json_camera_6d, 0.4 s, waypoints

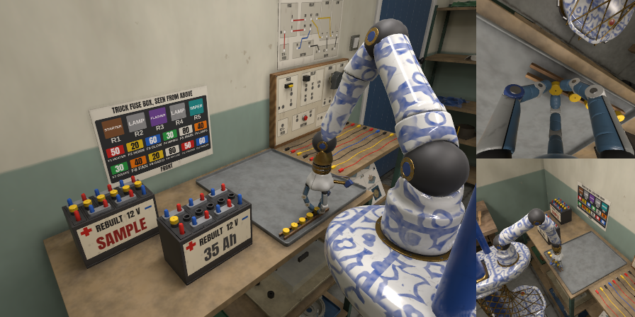R 278 173 1041, 3 89 45, -77 31 -56, 17, tips 0 -16 145, 14 8 146, -15 8 146. Base. Camera 666, -4 -89 -45
{"arm": {"position": [0.278, 0.173, 1.041], "rotation": [0.638, 0.326, -0.698, -0.769, 0.310, -0.559], "gripper": 0.017, "thumb": [0.000, -0.016, 0.145], "index": [0.014, 0.008, 0.146], "middle": [-0.015, 0.008, 0.146]}, "base": [0.000, 0.000, 0.000]}

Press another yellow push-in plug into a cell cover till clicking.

{"arm": {"position": [0.268, 0.127, 1.014], "rotation": [0.638, 0.329, -0.697, -0.770, 0.309, -0.559], "gripper": 0.003, "thumb": [0.000, -0.005, 0.140], "index": [-0.001, 0.000, 0.137], "middle": [0.001, 0.000, 0.137]}, "base": [0.000, 0.000, 0.000]}
